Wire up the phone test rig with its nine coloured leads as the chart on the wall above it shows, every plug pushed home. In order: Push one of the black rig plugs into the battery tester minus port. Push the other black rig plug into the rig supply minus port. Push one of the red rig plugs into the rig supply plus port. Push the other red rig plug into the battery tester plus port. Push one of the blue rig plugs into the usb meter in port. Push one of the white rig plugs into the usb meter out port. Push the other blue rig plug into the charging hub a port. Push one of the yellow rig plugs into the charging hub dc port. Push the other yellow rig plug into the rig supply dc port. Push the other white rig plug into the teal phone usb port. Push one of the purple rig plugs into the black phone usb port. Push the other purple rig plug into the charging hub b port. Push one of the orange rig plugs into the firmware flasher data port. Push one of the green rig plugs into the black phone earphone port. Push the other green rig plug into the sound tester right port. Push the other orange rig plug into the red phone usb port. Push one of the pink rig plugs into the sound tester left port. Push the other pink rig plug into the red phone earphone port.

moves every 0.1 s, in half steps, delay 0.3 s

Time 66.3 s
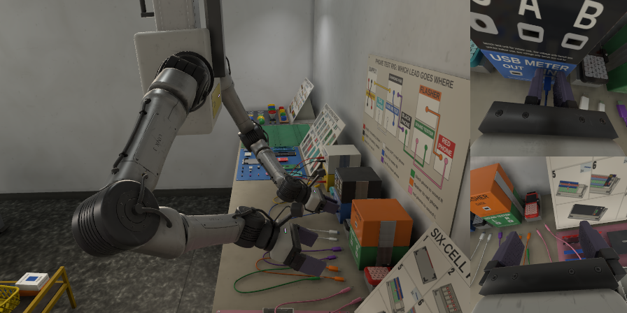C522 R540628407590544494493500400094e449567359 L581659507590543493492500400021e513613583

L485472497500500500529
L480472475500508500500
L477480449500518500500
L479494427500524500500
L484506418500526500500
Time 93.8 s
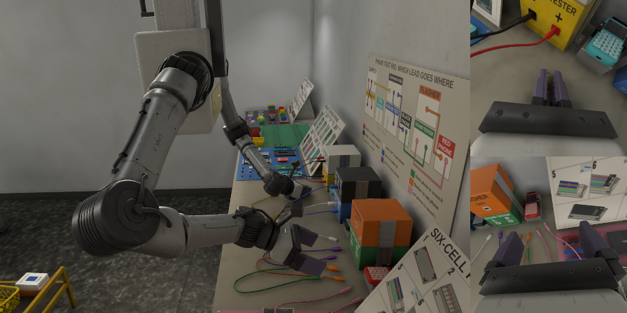C522 R540628407590544494493500400094e449567359 L567667556580543542546500411009e496611602

L496478500
L494452497500502500500
L497422486500508500500
L504406473500514500500
L510406459500520500500
L510418447499526498500
L510442434499532498500e533488503
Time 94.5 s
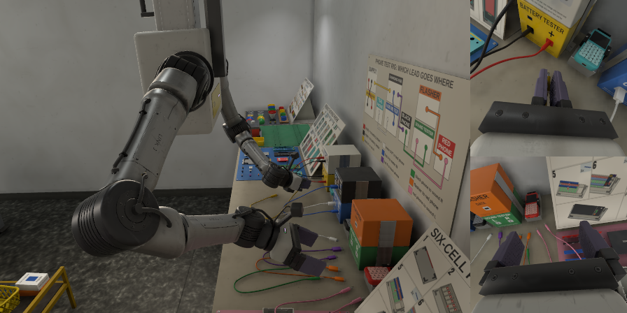C522 R540628407590544494493500400094e449567359 L566655554581544538542500409009e496609606

L512468425502536499500
L513482423502538499500
L513488423500538500500
L515490431498534501500
L523494440500530500500
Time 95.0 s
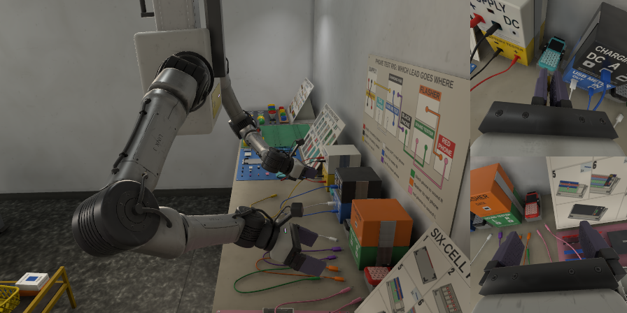C522 R540628407590544494493500400094e449567359 L569639538589543515517501401009e503606608

L528500463500518500500
L528506485
L517506498
hold
L501500502
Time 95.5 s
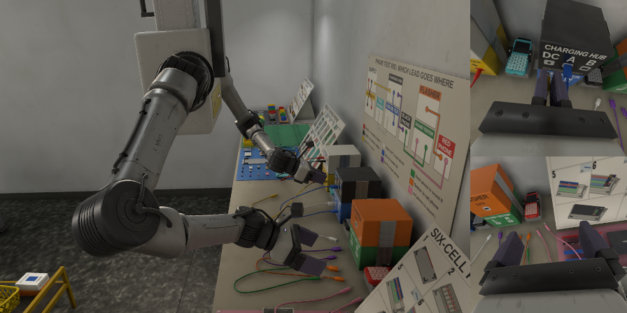C522 R540628407590544494493500400094e449567359 L575638524590543493492501400009e510605604

hold
hold
L500500500
L504500500
L513500500499502498500
L518500500
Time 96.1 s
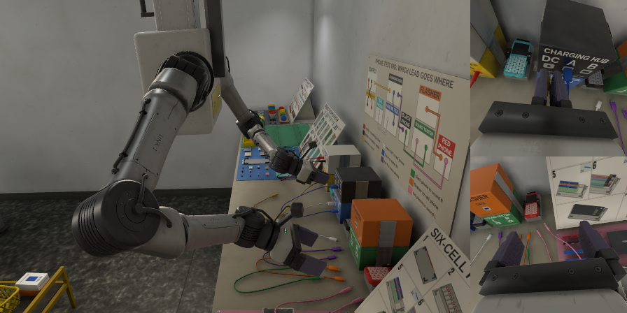C522 R540628407590544494493500400094e449567359 L577638524590544493492500400009e511605604

L513500500
L511500499
L511500499
L512498501
L515496499
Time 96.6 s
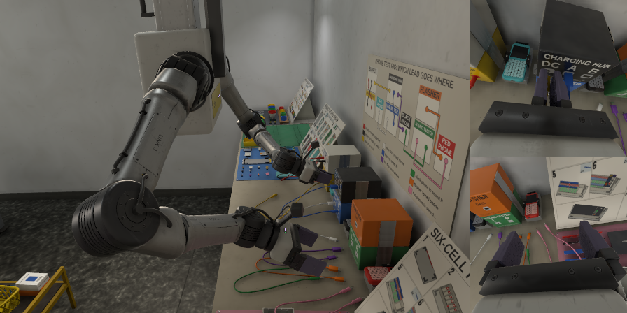C522 R540628407590544494493500400094e449567359 L579638524590543492492500400009e512604603

L520494499501500497500
L524492498500500496500
L527492499
L527492499
hold
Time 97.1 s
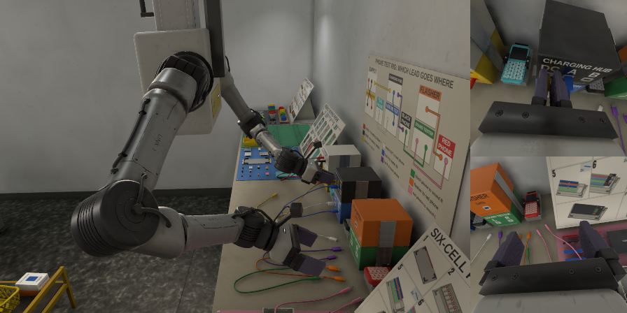C522 R539628407590544494493500400094e449567359 L581638523590544492491500400009e514604603

hold
L512494501
L500498500499500498500
L494500501500500500500
hold
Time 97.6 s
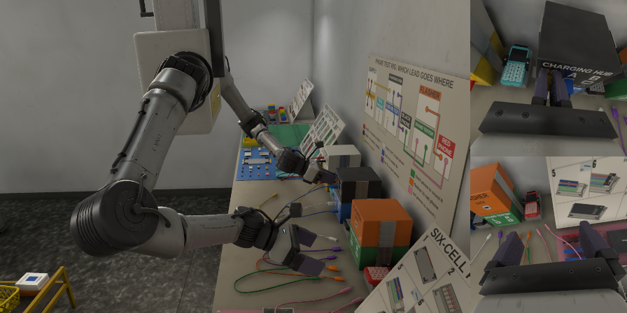C522 R539628407590544494493500400094e449567359 L583638523590544492491500400009e515604602

L492502502
hold
hold
L498500501
L504498500500500500510
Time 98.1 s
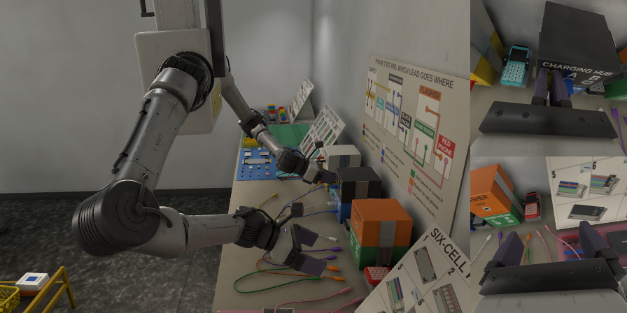C522 R540628407590544494493500400094e449567359 L583638523590543492491500400009e514604603

hold
hold
hold
hold
hold
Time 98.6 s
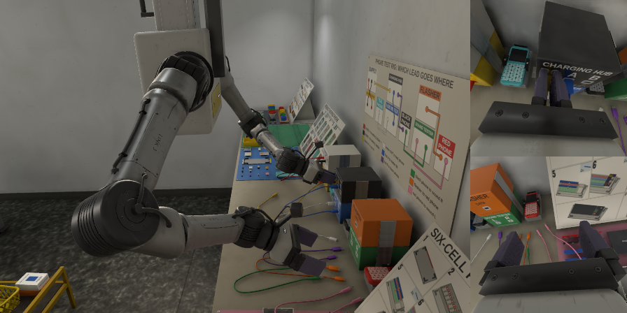C522 R539628407590544494493500400094e449567359 L583638523590543492491500400009e514604603

L504496503
L496480505
L483466507500496500531
L458470518501488502500
L435484532501478502500
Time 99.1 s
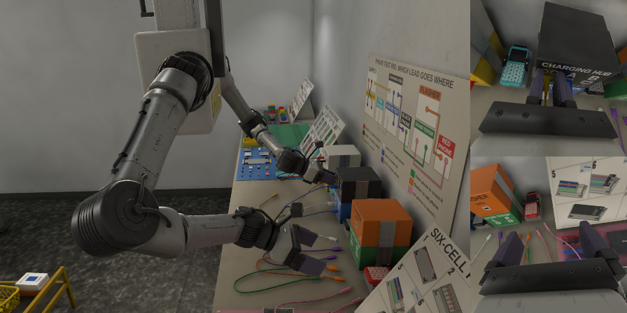C522 R540628407590544494493500400094e449567359 L583638523590543492491500400019e514604602

L425498542500470500500
L423506548499466498500
L422514549500464500500e447518503
L421520551500464500500
L423534550500464500500
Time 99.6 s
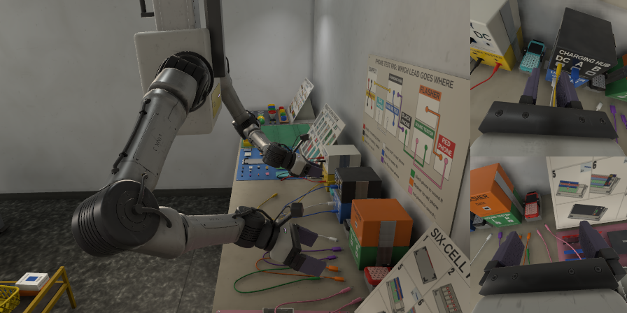C522 R540628407590544494493500400094e449567359 L569632531590544508508500400035e507605605

L422548549500464500500
L422554546500466500500
L424556545500466500500e427518491
L427556546500466500500e403520484
L429554545500468500500e388516476
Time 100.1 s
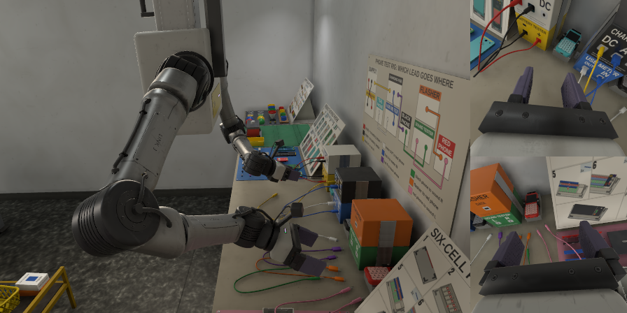C522 R540628407590544494493500400094e449567359 L548641544583544536540500408050e492610606

L439542535500474500500e404510476
L459528524500482500500e441504484
L482514512
hold
hold
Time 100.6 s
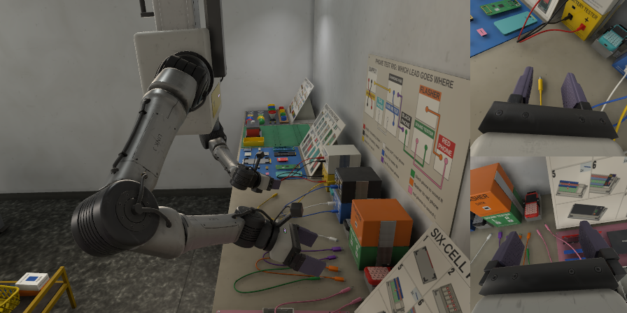C522 R539628407590544494493500400094e449567359 L530654554570544556563499422050e468614601

L500500500
L501502502501498502470
L506514503501494502500
L512526505500490500500
L515532508500488500500
L515536510501488502500
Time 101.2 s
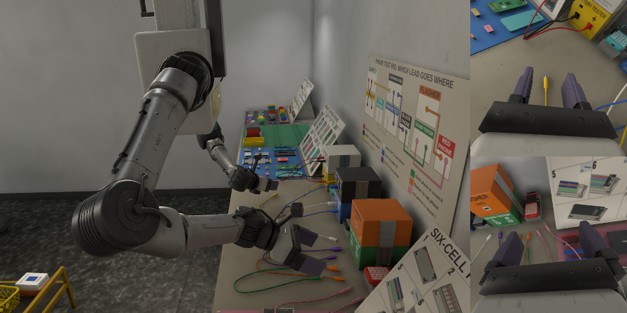C522 R540628407590544494493500400094e449567359 L529655555569544558565500424050e465614601

L511534508501490502500
L506528503
L502522499
L500518500
L500510500
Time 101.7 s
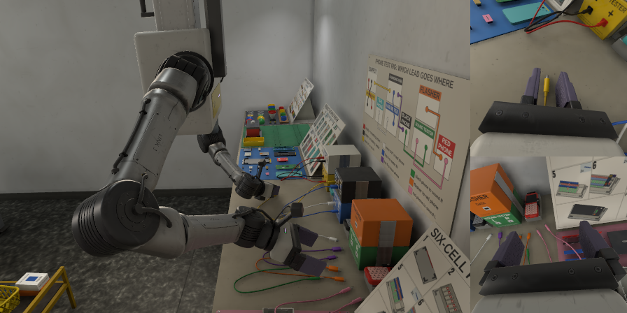C522 R540628407590544494493500400094e449567359 L532663558562544565572501431024e467617595

hold
L500502500500500500480
hold
hold
hold
hold
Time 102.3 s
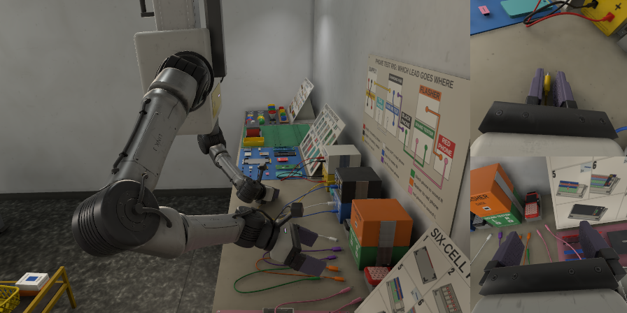C522 R540628407590544494493500400094e449567359 L532667558562543565572501431020e467617594

hold
hold
hold
L497482504500502500500
L501462506500506500500
L524454507500516500500
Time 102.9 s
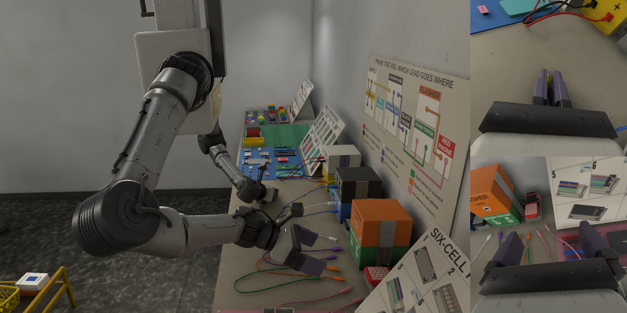C522 R540628407590544494493500400094e449567359 L532667557562543565572500431009e467617594

L548460509500528500500
L562464510500534500500
L563464512500536500500
L562464510500536500500
L560464511500536500500
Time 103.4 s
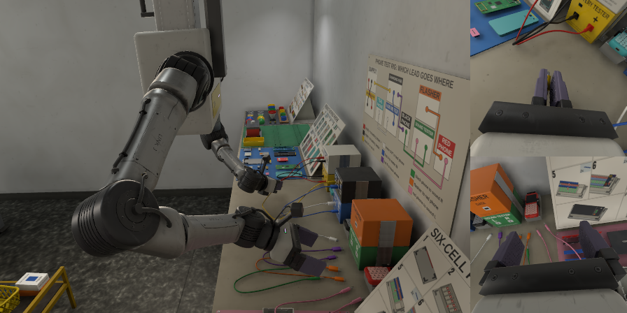C522 R540628407590544494493500400094e449567359 L539658559571544555561500421009e469614601

L559466509500536500500
L559466509500536500500
L559464509500536500500
L560464511500536500500
L559464509500534500500
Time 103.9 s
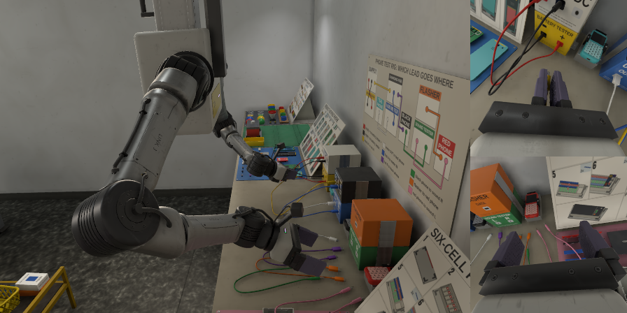C522 R540628407590544494493500400094e449567359 L555648562585544529533501405009e479605616

L558466507500534500500
L557472506500532500500
L555480505500524500500
L544492502499514498500
L531502499
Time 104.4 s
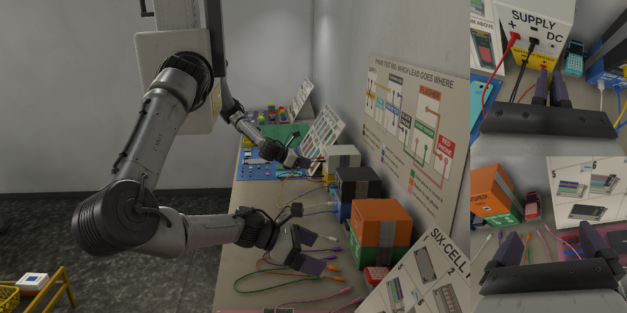C522 R540628407590544494493500400094e449567359 L571639564590544501501501400009e489592629

L517506498
hold
hold
hold
hold
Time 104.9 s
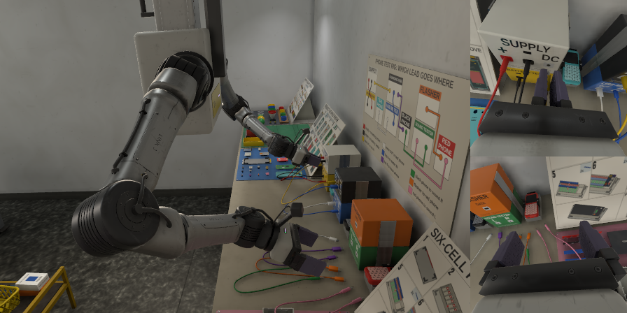C522 R540628407590544494493500400094e449567359 L580638564590543493492500400009e495589630

L507500501
L516498500500502500500
L518498500
L512500501
L509502500
L511500499
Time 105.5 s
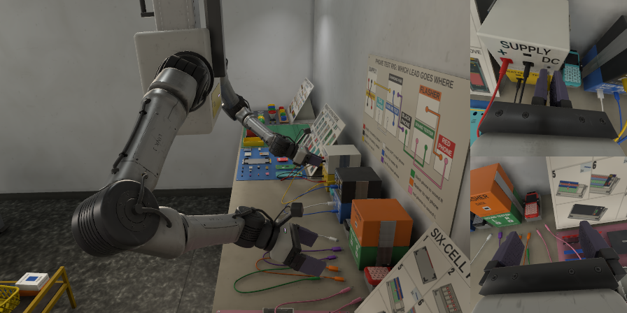C522 R540628407590544494493500400094e449567359 L581638564590543493492501400009e496589630

L512498498
L518496500
L522494499501500497500
L526492498500500496500
L526492498
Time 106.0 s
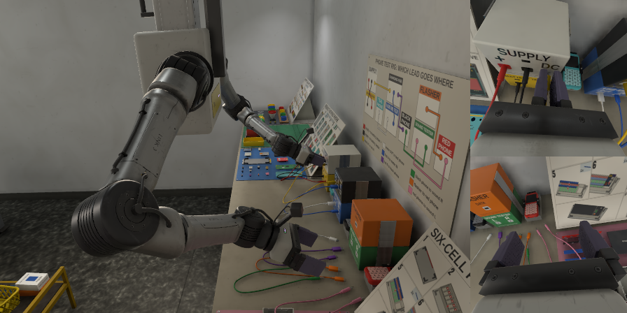C522 R539628407590544494493500400094e449567359 L584638564590544492491500400009e497589629

L527492499499498494500
hold
L516492500
L505496502501500497500
L496500502500500500500
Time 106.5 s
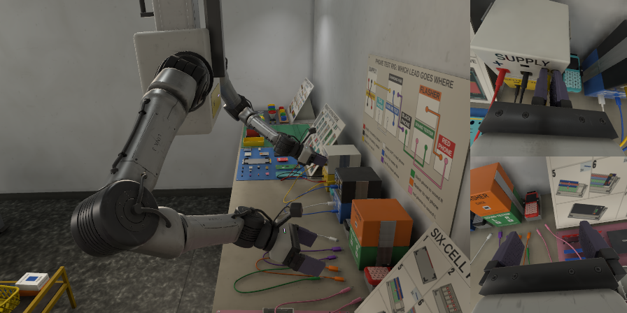C522 R539628407590544494493500400094e449567359 L586638564590544493491501400009e499589629

L494500501
hold
L494502501
hold
L494500501501500502500
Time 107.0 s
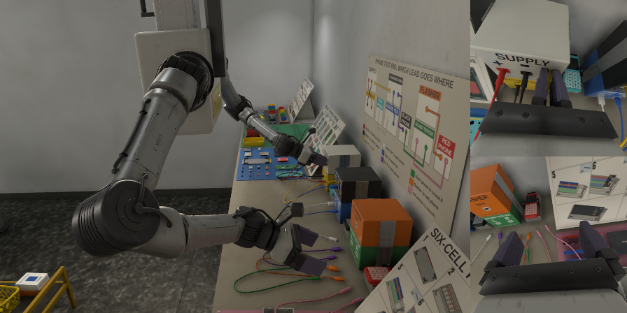C522 R540628406590544494493500400094e449567359 L585638564590544493492501400009e498589629

L498500501
L503498501500500500510
hold
hold
hold
hold
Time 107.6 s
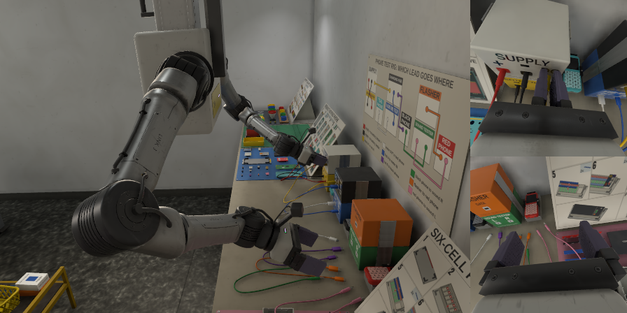C522 R540628407590544494493500400094e449567359 L585638564590544493491501400009e498589629

L502500499
L499498498
L490480498
L479464495500502500531
L473468462500508500500e508492502
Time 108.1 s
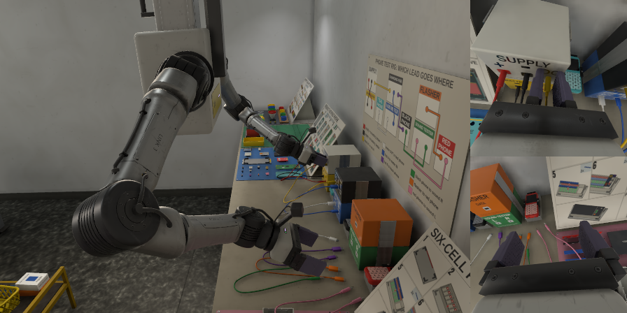C522 R540628407590544494493500400094e449567359 L586638564590543493492501400019e498589629

L474482421501514502500
L477494392498518501500
L477502388500520500500
L478504390500520500500
L478504391500520500500
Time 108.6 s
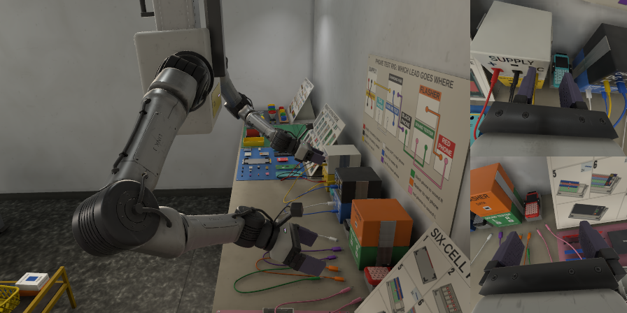C522 R540628407590544494493500400094e449567359 L581632556589544488486501401046e500589629

L478506390500520500500
L477506388500520500500
L477506388500520500500
L478508391500520500500
L479524396500520500500
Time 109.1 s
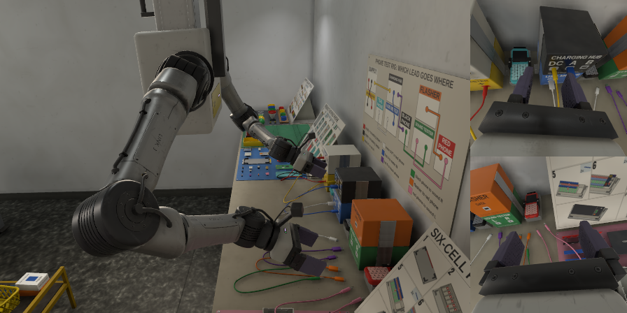C522 R540628407590544493493500400094e449567359 L575633527585544472469501405050e506600614

L480542402500518500500
L479558409498518501500
L482566415498516501500
L485572420500516500500
L490566426500514500500
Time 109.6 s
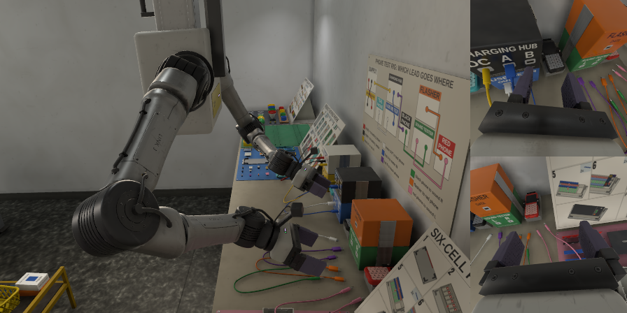C522 R540628407590544493493500400094e449567359 L570638498579544458452501412050e511609595

L509544450
L529518478501504502500
L528504497
L512500501
hold
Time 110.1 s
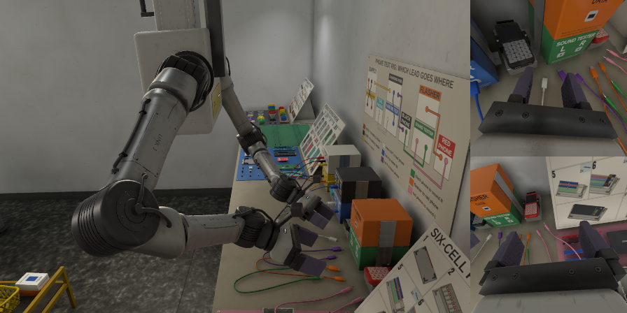C522 R539628406590544493493500400094e449567359 L568654478574543448442500418050e511614578

hold
L500514500500500500471
L499528498
L495538496
L495538496
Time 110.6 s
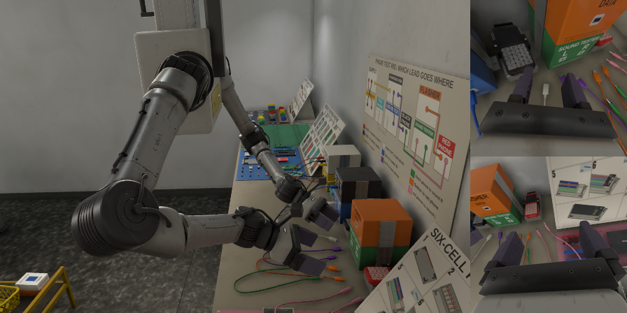C522 R540628407590544494493500400094e449567359 L571655477573544448441500419050e513613577

L496534497498500501500
L497526499
L500522500
L500518500
hold
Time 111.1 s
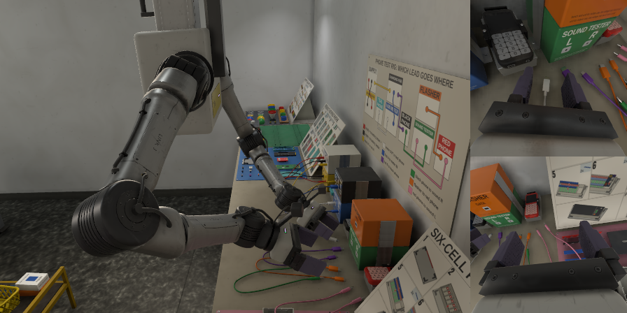C522 R540628407590544494493500400094e449567359 L571663476573544447441500419050e510616573

hold
hold
L500502500500500500479
hold
hold
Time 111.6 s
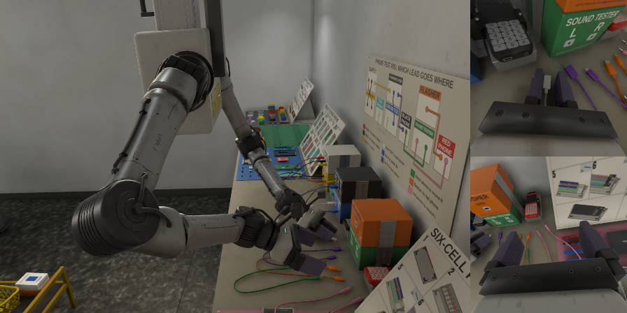C522 R540628407590544494493500400094e449567359 L570667476573544447441500419021e509616571

L499502498500500500500
hold
hold
hold
hold
L493482499
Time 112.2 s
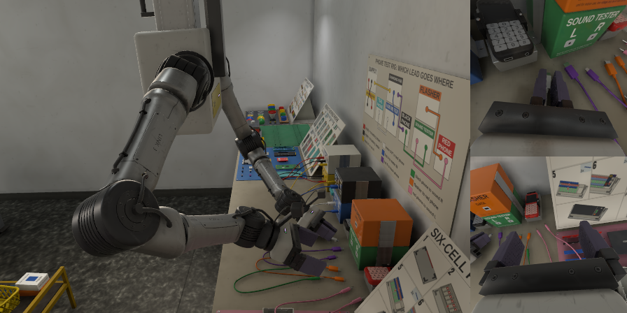C522 R540628407590544494493500400094e449567359 L570667476573544447442500419011e509616571

L489460506500498500500
L493436529500494500500
L498426556500488500500
L499420571500484500500
L498418573500482500500
L498420578499482498500
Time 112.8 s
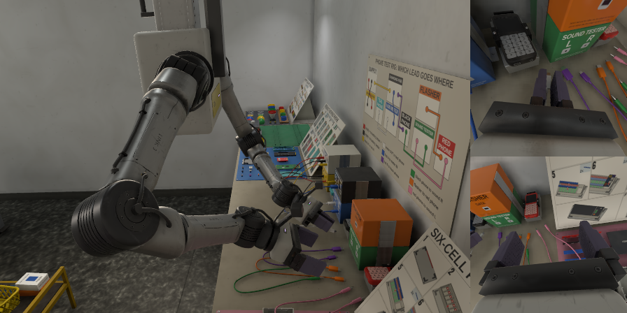C522 R540628406590544494493500400094e449567359 L569657480574544450444500417011e509615576

L499428584499480498500
L500448598500478500500
L500466606500476500500
L499482614499474498500
L498498615499472498500
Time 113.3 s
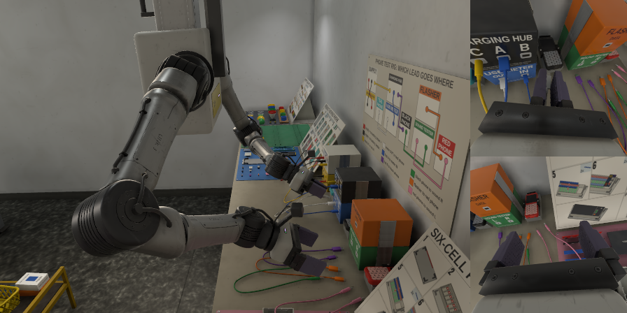C522 R540628407590544494493500400094e449567359 L568637501582544463458500409011e508610595

L496520608500474500500
L498542598502476499500
L499568580502480499500
L500588559500486500500
L506590545500490500500
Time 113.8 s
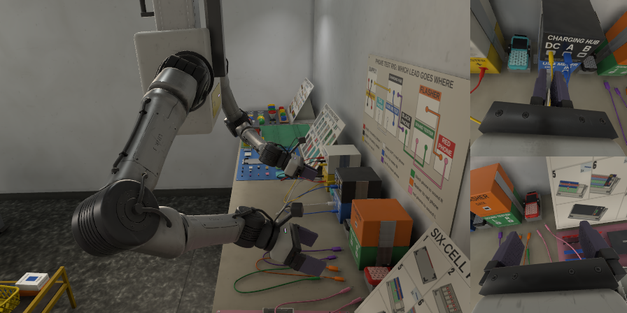C522 R540628407590544494493500400094e449567359 L567637530588544482480500402011e498604612

L515580537500490500500
L532548522
L545518503
L546502496
L537500496
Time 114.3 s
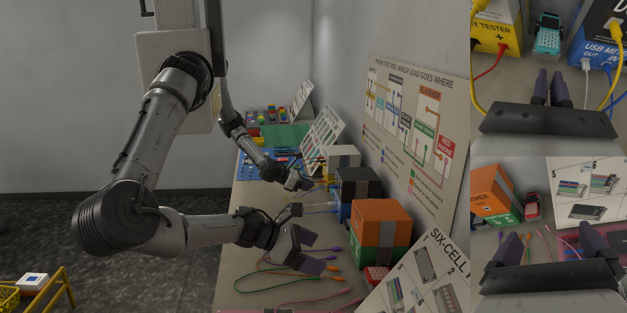C522 R540628407590544494493500400094e449567359 L569658544590543493492500400011e491605614

L520500499
hold
hold
hold
L509498500
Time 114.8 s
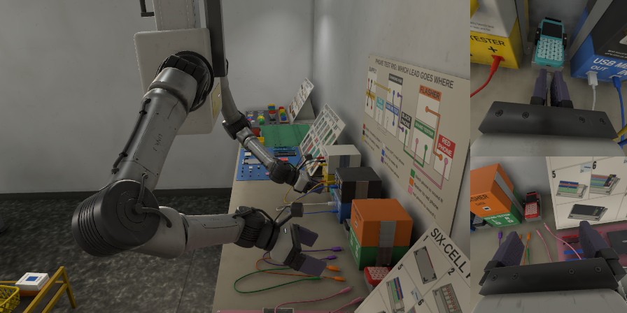C522 R540628407590544494493500400094e449567359 L578659544590543493492500400011e496606610

L520498499
L521498500
L513500500
L506500499
L508500498
L511498499
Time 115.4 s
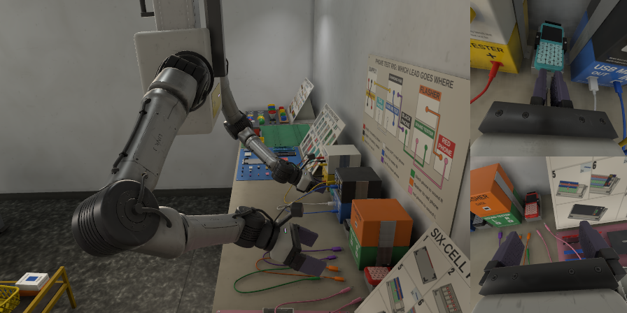C522 R540628407590544494493500400094e449567359 L581658544590543493492500400011e497606610

L515496499501500497500
L520494499500500496500
L524492499
L526492498500500496500
L526494498
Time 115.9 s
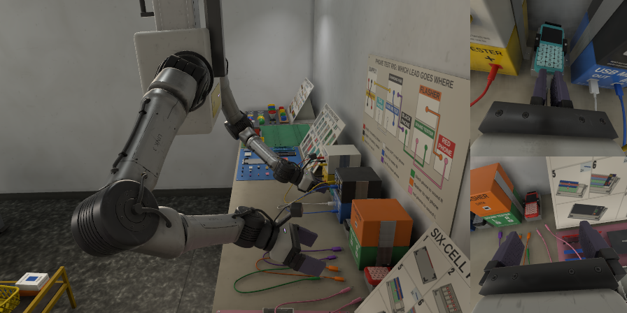C522 R539628407590544494493500400094e449567359 L582658544590544493492500400011e498606609

hold
L518494500
L507498501499500498500
L496500502500500500500
L494502501
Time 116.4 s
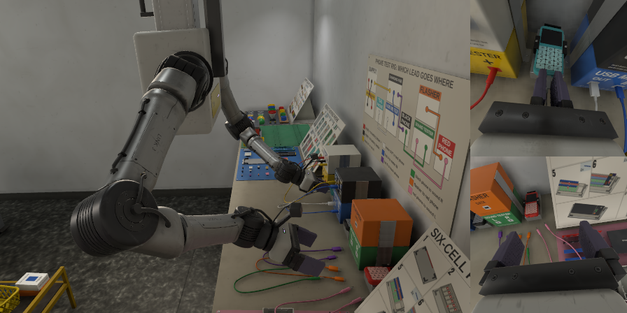C522 R539628407590544494493500400094e449567359 L583658544590543493492500400011e499606608

hold
L494502501
hold
hold
L498500501
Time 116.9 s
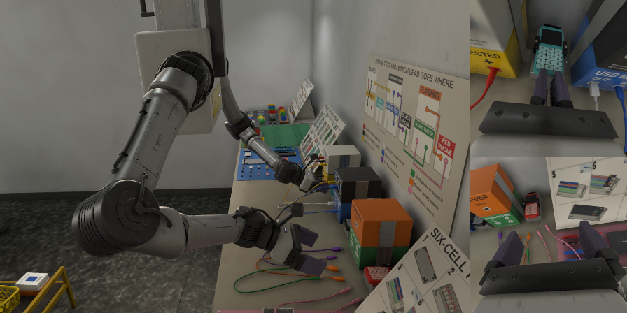C522 R540628407590544494493500400094e449567359 L583658544590543493492500400011e499606609

L503498501500500500510
L504498500500500500509
hold
hold
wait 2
R501502502500500500460 L496498500
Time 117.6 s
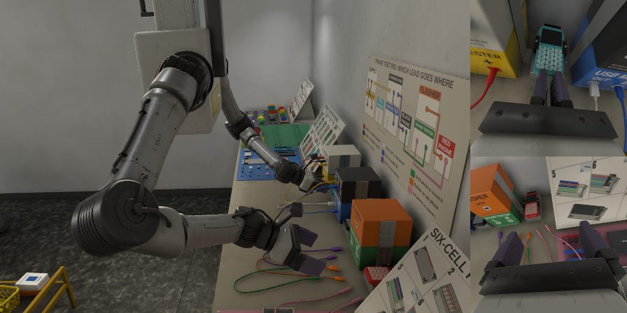C522 R539628407590544494493500400094e449567359 L583658544590543493492500400011e499606609

R509512518500498500460 L489482501
R521522539500494500460 L480460504
R532536565500490500500 L471438513501500502500e496474543
R542546579500488500460 L462424522501500502540e492464554
R546550587500488500500 L453420532500500500540
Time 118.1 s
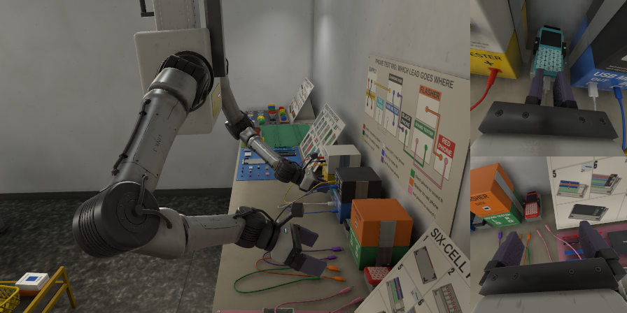C522 R540629408590544494493500400094e449569360 L583657544590543493492500400020e499606610

R546548587500488500500 L444426539500500500540
R544550587501486502500 L431444548500500500540
R544550587501488502500 L423462555500500500540
R545550585500488500500 L420476558500500500540
R540548580500488500500 L421484556499500498540
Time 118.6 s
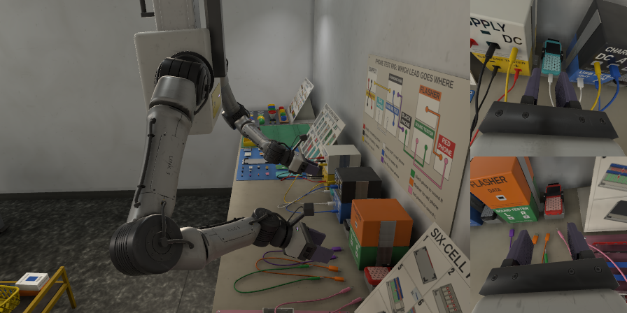C522 R551640428590543503503500400055e454591374 L572638550590544493492500400033e494596623

R534538564500490500500 L436490545499500498534
R524526546500492500500 L455492531
R512514523 L478496514
hold
hold
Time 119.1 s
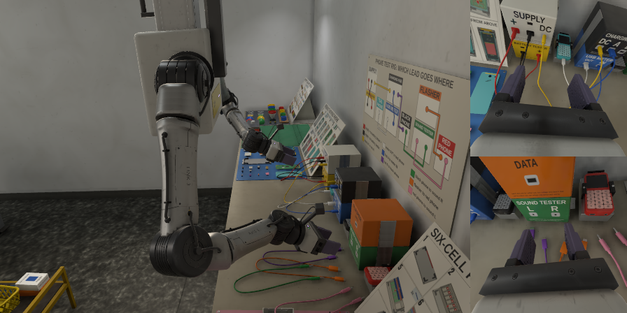C522 R562653450589544513514500401051e465607390 L552631564590544493492500400078e482582638

hold
hold
hold
L501500502
hold
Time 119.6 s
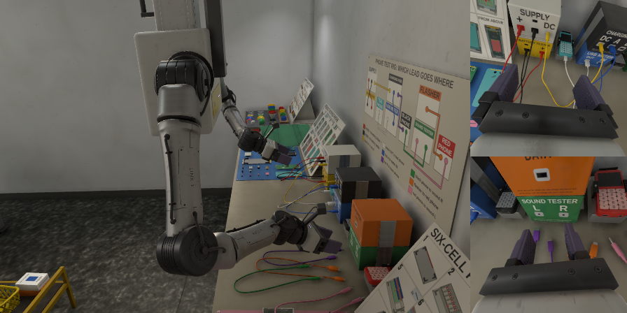C522 R564655453589544514516500401051e467608392 L549630566590543493492500400094e481579640

hold
hold
R499514503501500502470
R500528504
R499536507
R498536508
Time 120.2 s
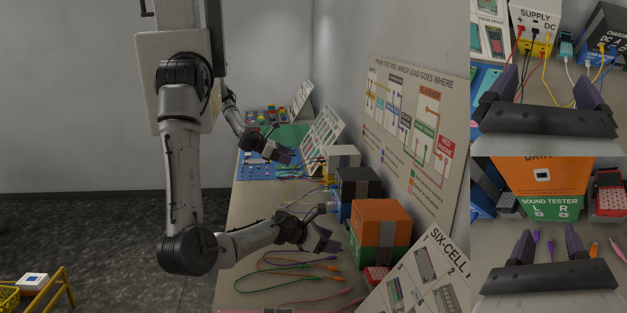C522 R564655453589544514516500401051e467608392 L549630566590543493492500400094e481579640

R498532505
R499526503
R500522500
R498518501
R498510501
